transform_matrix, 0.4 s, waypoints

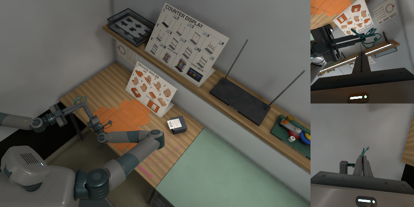R 611 -55 1143, 78 58 24, 19 15 -97, 5. L 572 -52 1202, 60 -80 0, 76 57 32, 1. Base. Camera -154 -392 2308, 57 -10 -82, -1 -99 11
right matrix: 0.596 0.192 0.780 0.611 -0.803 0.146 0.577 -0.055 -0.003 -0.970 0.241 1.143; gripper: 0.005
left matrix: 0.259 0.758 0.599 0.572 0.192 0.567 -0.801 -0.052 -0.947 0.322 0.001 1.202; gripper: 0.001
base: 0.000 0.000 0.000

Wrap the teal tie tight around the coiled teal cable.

right matrix: 0.595 0.192 0.780 0.611 -0.804 0.146 0.577 -0.055 -0.003 -0.971 0.241 1.143; gripper: 0.000
left matrix: 0.262 0.758 0.598 0.571 0.188 0.568 -0.801 -0.051 -0.947 0.322 0.006 1.203; gripper: 0.003
